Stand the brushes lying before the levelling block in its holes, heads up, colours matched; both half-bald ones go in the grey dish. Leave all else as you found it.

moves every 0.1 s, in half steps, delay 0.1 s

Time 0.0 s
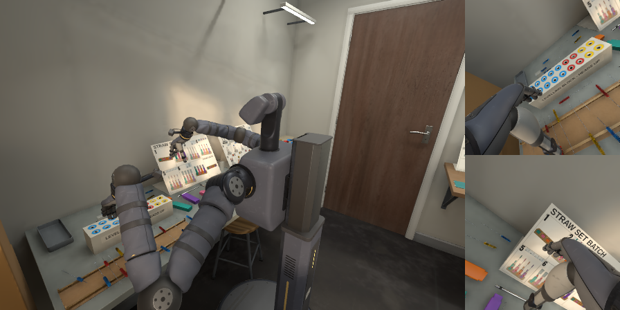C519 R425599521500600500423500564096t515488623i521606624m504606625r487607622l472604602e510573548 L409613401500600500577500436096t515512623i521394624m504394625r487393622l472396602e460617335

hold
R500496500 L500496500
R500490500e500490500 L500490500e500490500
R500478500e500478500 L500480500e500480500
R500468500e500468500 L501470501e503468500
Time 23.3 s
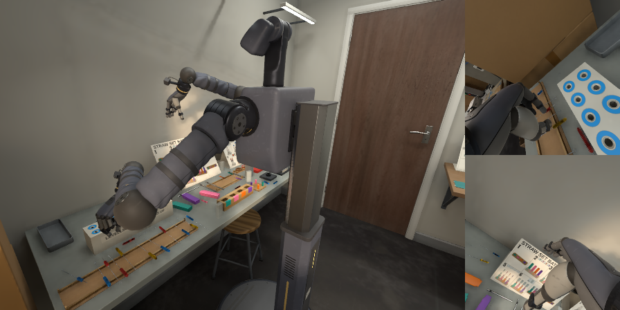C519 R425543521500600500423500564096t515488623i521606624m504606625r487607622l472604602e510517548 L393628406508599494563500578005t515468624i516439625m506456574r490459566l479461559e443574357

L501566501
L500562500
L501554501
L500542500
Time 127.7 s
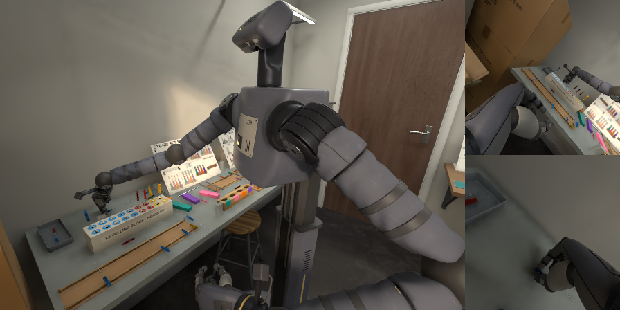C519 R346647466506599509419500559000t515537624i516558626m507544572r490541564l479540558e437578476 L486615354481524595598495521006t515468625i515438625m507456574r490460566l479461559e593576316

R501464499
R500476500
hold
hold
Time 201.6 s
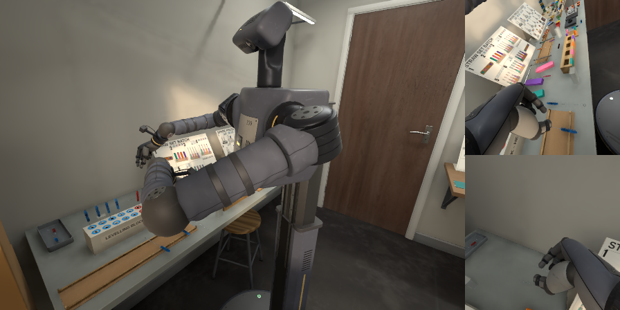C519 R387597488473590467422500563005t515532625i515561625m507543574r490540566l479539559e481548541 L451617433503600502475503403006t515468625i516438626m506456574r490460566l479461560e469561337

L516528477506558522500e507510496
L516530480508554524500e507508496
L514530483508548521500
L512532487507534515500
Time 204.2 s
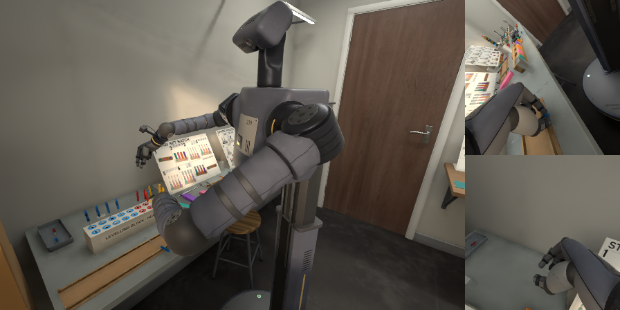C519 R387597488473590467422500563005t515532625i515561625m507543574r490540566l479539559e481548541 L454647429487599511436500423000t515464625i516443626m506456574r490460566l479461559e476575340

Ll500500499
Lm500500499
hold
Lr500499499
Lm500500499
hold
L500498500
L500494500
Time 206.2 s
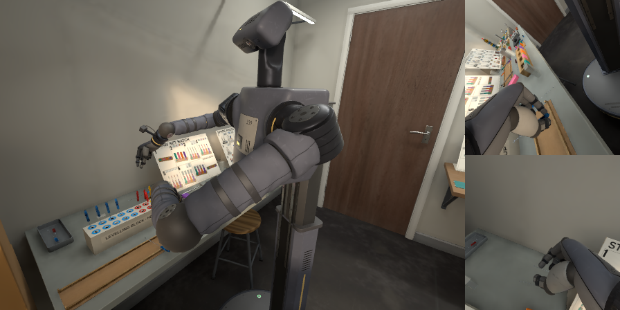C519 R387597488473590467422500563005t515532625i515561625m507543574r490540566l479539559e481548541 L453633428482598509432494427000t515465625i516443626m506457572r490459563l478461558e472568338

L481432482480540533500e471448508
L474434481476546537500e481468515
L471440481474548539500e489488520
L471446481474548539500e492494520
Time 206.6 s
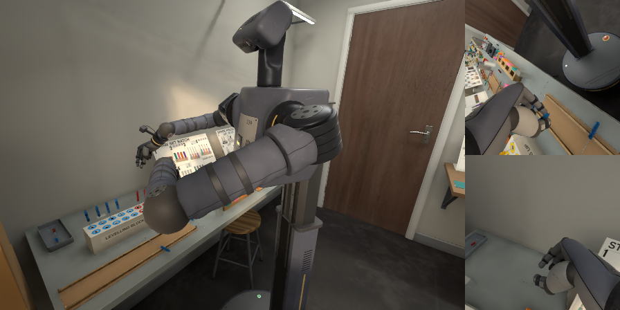C519 R387597488473590467422500563005t515532625i515561625m507543574r490540566l479539559e481548541 L447619424459591503418464455000t515465625i516443626m506457572r490459563l478461558e468561340

L468450481474548542500e485476519
L466454484474548542500e483468515
L466458484473548540500e488474513
L464462485473548540500e493488510
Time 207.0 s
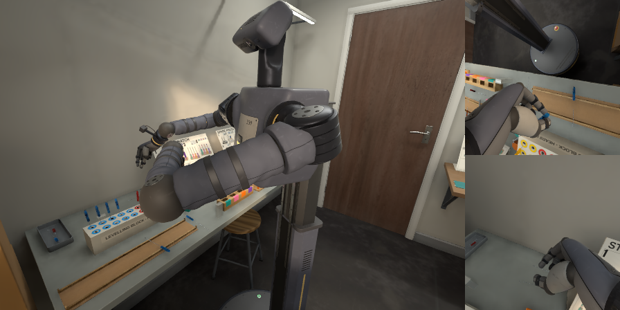C519 R387597488473590467422500563005t515532625i515561625m507543574r490540566l479539559e481548541 L438608420432573508427432499000t515465625i516443626m506457572r490459563l478461558e465556343

L461464485471548542500e496494507
L461466485473546543500e499496499
L459470486474546542500e503502491
L456474486473546540500t501497499l501499499e508514486
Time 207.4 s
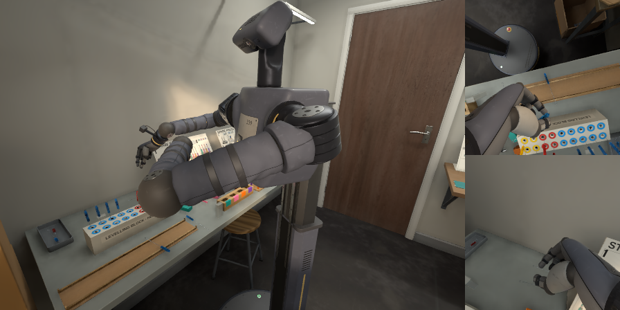C519 R387597488473590467422500563005t515532625i515561625m507543574r490540566l479539559e481548541 L430601418419555520452418531000t515465625i516443626m506457572r490459563l478461558e465555342

L456476488473548540500e514524483
L454476487473546540500e511510474
L452480487471546542500e501480467
L449480490471546542500e495462465
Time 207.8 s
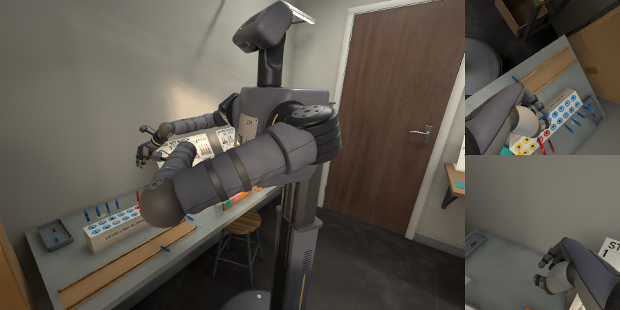C519 R387597488473590467422500563005t515532625i515561625m507543574r490540566l479539559e481548541 L419595416416535540493419558000t515464624i516443626m506457572r490459563l479460557e466556337

L447482492473546540500
L445484492474546539500
L443486490474546539500
L442490492473546538500
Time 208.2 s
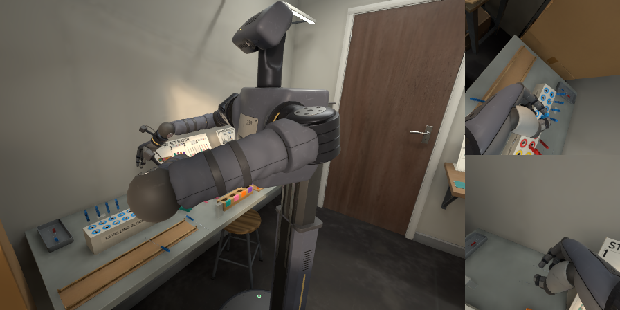C519 R387597488473590467422500563005t515532625i515561625m507543574r490540566l479539559e481548541 L408591416425522562537436568000t515464624i516443626m506457572r490459563l479460557e466547330

L440492493473546538500
L438494496473544538500
L436496498474544536500
L433498498475542535500
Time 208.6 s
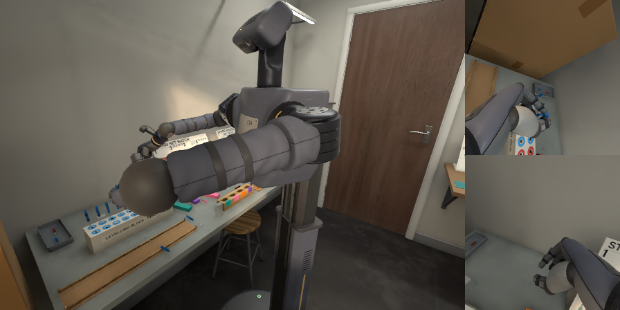C519 R387597488473590467422500563005t515532625i515561625m507543574r490540566l479539559e481548541 L395589416443518581573466559000t515464624i516443626m506457572r490459563l479460557e466542326

L435502499477540533500
L442506500478536529500
L449510501481530523500
L460514501488522516500
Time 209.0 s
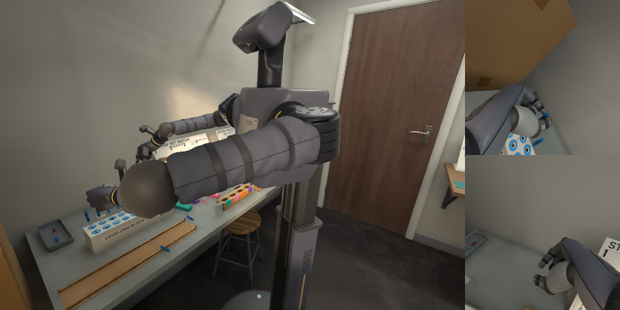C519 R387597488473590467422500563005t515532625i515561625m507543574r490540566l479539559e481548541 L384591416462522590591492540000t515464624i516443626m506457572r490459563l479460557e466545327

L475516501495512509500
L487512499497504503500
hold
hold
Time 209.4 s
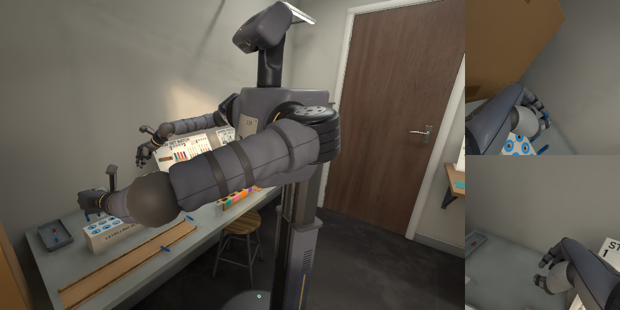C519 R387597488473590467422500563005t515532625i515561625m507543574r490540566l479539559e481548541 L380593416467524591594497535000t515464624i516443626m506457572r490459563l479460557e467549328

hold
L501498501502500504500
L503500500504500507500
L501500499503500506500
hold
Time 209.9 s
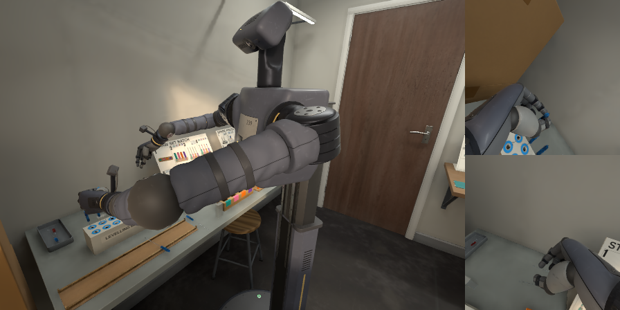C519 R387597488473590467422500563005t515532625i515561625m507543574r490540566l479539559e481548541 L381593417466521592594500535000t515464624i516443626m506457572r490459563l479460557e468552328

hold
hold
L501518501500502500500
L501532501
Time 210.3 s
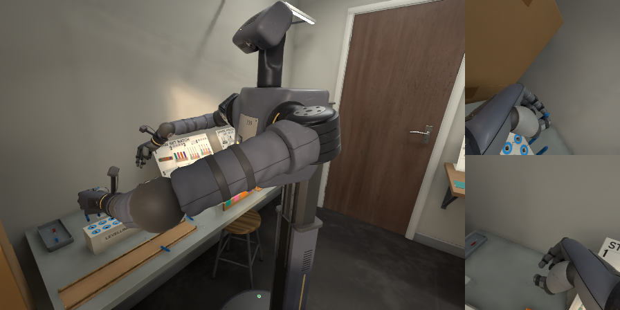C519 R387597488473590467422500563005t515532625i515561625m507543574r490540566l479539559e481548541 L381594417467521592594501534000t515464624i516443626m506457572r490459563l479460557e468553329

L501530499
L500518497
L500514500
L501512501
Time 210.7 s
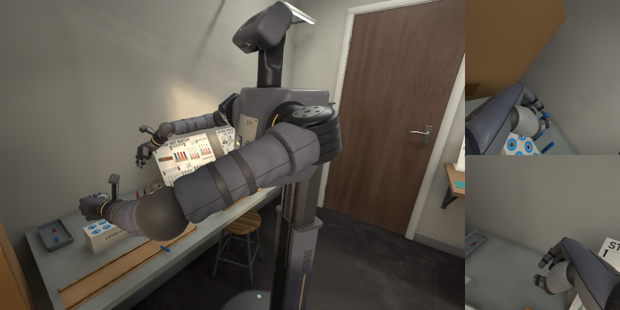C519 R387597488473590467422500563005t515532625i515561625m507543574r490540566l479539559e481548541 L381599417467521592594500534000t515464624i516443626m506457572r490459563l479460557e470558330

L500510500
L499510499
L500520500
L501530501
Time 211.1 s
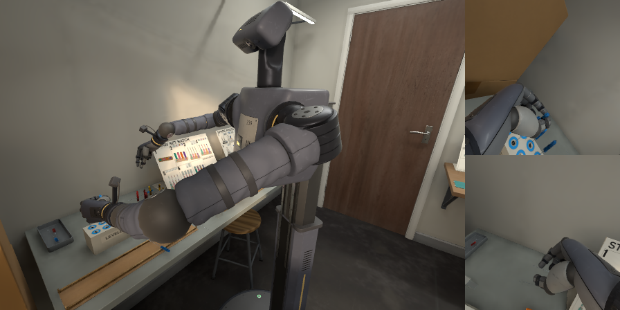C519 R387597488473590467422500563005t515532625i515561625m507543574r490540566l479539559e481548541 L380602417467521592594500534000t515464624i516443626m506457572r490459563l479460557e470560331

L501540499
L501544499
L500542500
L500536500
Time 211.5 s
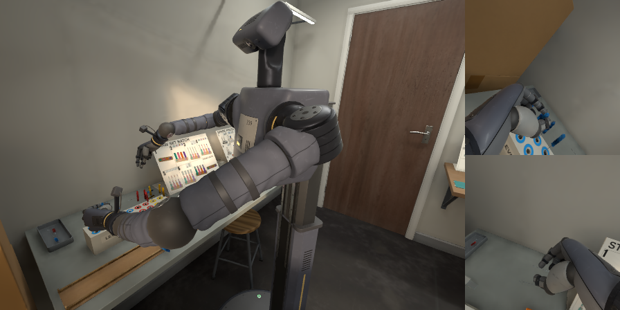C519 R387597488473590467422500563005t515532625i515561625m507543574r490540566l479539559e481548541 L381611417467521592594500534000t515464624i516443626m506457572r490459563l479460557e472566335

L501528499
L500516500
L500508500
hold
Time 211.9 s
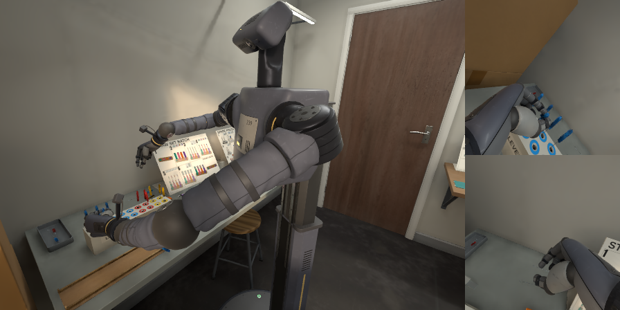C519 R387597488473590467422500563005t515532625i515561625m507543574r490540566l479539559e481548541 L381615417467521592594500534000t515464624i516443626m506457572r490459563l479460557e473568337

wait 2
Lt500499500i500501500
Lt499500500i500501500
Lt500502500i500499500
Lt500503500i500497500
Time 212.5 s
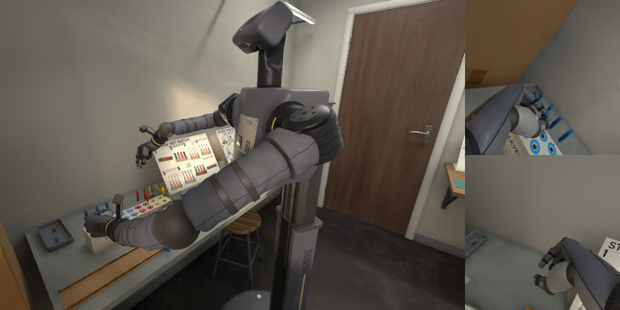C519 R387597488473590467422500563005t515532625i515561625m507543574r490540566l479539559e481548541 L381615417467521592594500534000t515465625i516442626m506457571r490459563l479460557e473569337

Lt500504500i499495500
Li499495500
Lt500501500m500500501r500500501l500500501
Lm500500502r500500502
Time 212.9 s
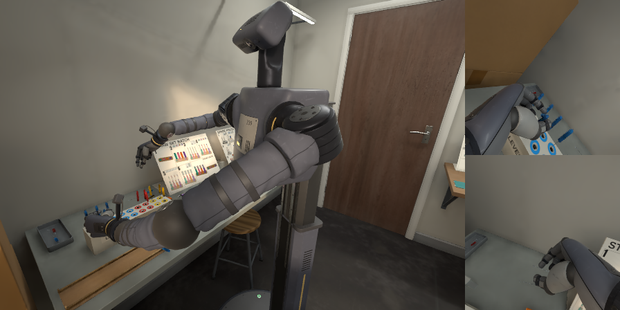C519 R387597488473590467422500563005t515532625i515561625m507543574r490540566l479539559e481548541 L381615417467521592594500534006t515469625i515439626m506457572r490459563l479460557e473568337

Li500500499l500500502
Lm500500502r500500502
Lr500501501l500501501
hold
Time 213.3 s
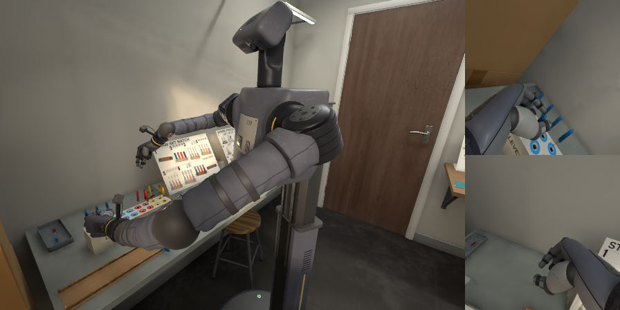C519 R387597488473590467422500563005t515532625i515561625m507543574r490540566l479539559e481548541 L381615417467521592594500534006t515469625i515439625m506456574r490459565l479460559e473568337

L503492494501498499500
L505476486506496497500
L511464480514488494500
L515460476525480488500
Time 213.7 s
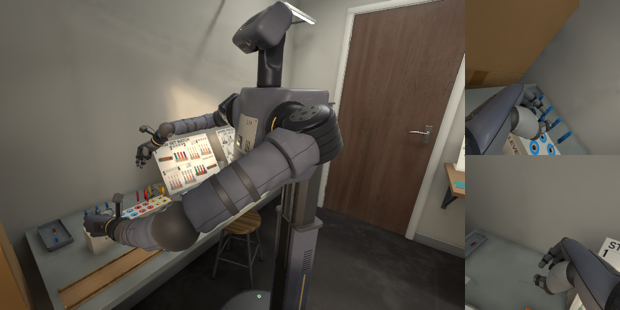C519 R387597488473590467422500563005t515532625i515561625m507543574r490540566l479539559e481548541 L381612415465519592593498536006t515469625i515439625m506456574r490460566l478461559e474568332

L519464474535472481500
L521470475539468476500
L524482481542466471500
L526490484543466466500
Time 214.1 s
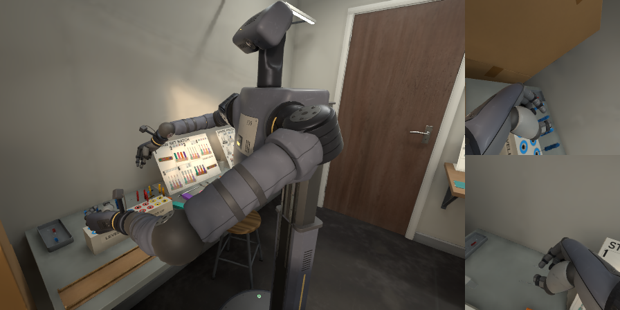C519 R387597488473590467422500563005t515532625i515561625m507543574r490540566l479539559e481548541 L385604409447503585582473551006t515469625i515439625m506456575r490460566l478461559e477568326

L526496484541466465500
L528500485540466464500
L529504486541466462500
L532508489541466459500
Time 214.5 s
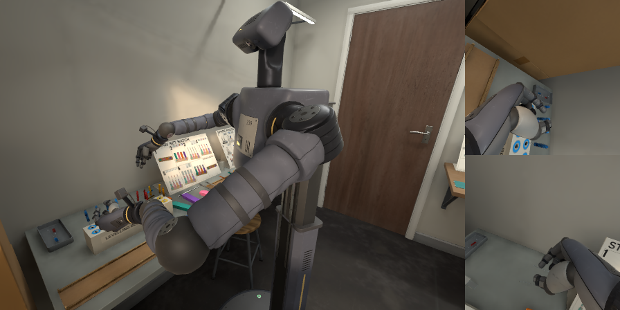C519 R387597488473590467422500563005t515532625i515561625m507543574r490540566l479539559e481548541 L390603405427496569555438555006t515469625i515439625m506456575r490460566l478461559e479570324

L532510489538468457500
L534512491536468457500
L535514492534468455500
L535516495534468452500
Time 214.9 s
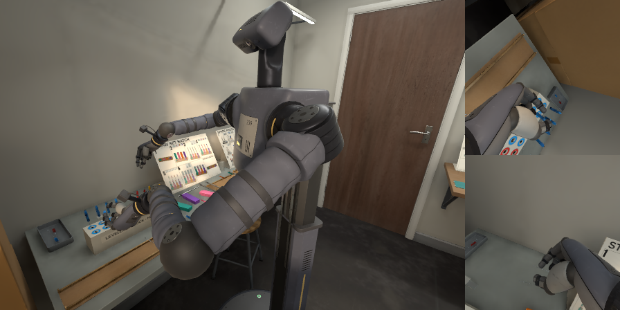C519 R387597488473590467422500563005t515532625i515561625m507543574r490540566l479539559e481548541 L396606402413506549518412543006t515469625i515439625m506456575r490460566l478461559e481572324

L534516493533468454500
L535516495531466452500
L537518496530466451500
L535518498528466450500
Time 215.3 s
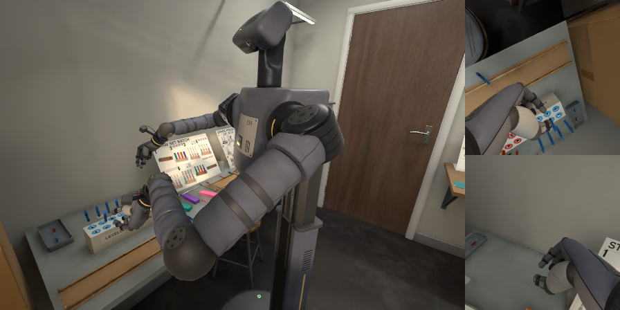C519 R387597488473590467422500563005t515532625i515561625m507543574r490540566l479539559e481548541 L404610400409528531477405520006t515469625i515439625m506456575r490460566l478461559e481574326

L537518499527464451500
L537518499527464451500e506520522
L538518500525464450500
L540520502523462450500
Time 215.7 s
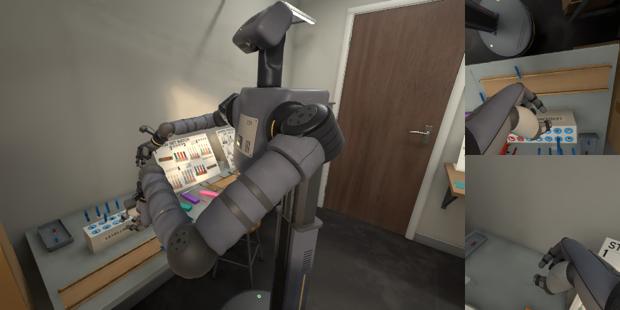C519 R387597488473590467422500563005t515532625i515561625m507543574r490540566l479539559e481548541 L412616399419556516443419491006t515469625i515439625m506456575r490460566l478461559e482578330

L538518503521460451500
L540518505521460451500
L540518507521460451500
L541518509520458453500
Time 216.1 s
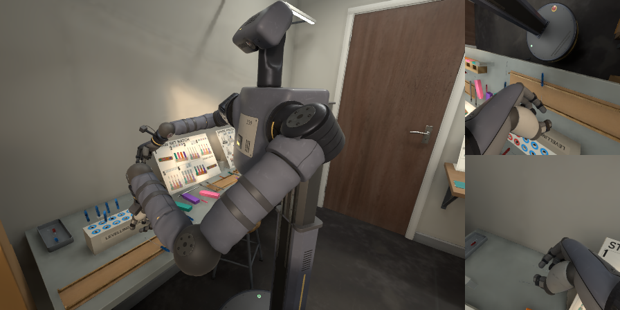C519 R387597488473590467422500563005t515532625i515561625m507543574r490540566l479539559e481548541 L422620400441580507425448460006t515469625i515439625m506456575r490460566l478461559e484582335

L543516510517456453500
L544514512517456453500
L543512513514456456500
L541512514512458461500e520518502
